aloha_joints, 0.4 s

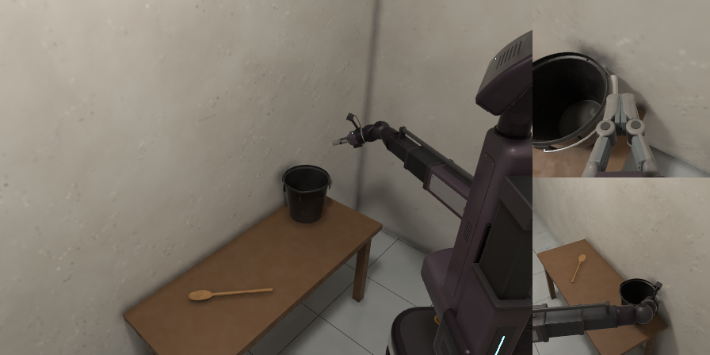R joints -20 101 95 60 -56 108, 741 396 298, 28 87 -42, 95 -31 0, 0. Torso joints 329. Camera -810 659 1188, 83 2 -56, -1 -100 -4
[-0.342, 0.101, 0.095, 1.048, -0.983, 1.876, 0.00, 0.329]

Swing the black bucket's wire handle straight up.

[-0.341, 0.101, 0.094, 1.066, -0.980, 1.866, 0.00, 0.306]
